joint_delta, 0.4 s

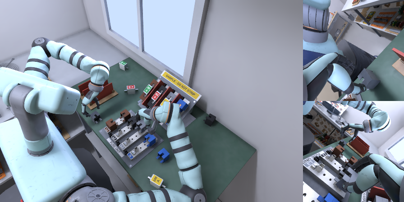R joints 70 47 -34 112 -107 93 137, 434 -38 97, -15 13 -98, 0 99 13, 33, tips 13 17 104, 18 62 105, 3 62 105. L joints 106 80 -86 129 -74 101 32, 321 192 75, 1 -15 -99, 100 6 1, 45, tips 12 -11 105, 18 -68 105, 4 -68 105. Torso joints 157. Base. Camera 144 -422 803, 44 49 -76, 74 -67 0

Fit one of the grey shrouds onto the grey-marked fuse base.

R494498499499501495492485t501513497i500491498m500494498 L499500500500500499499501t500500500i500500500m500500500 B500500500
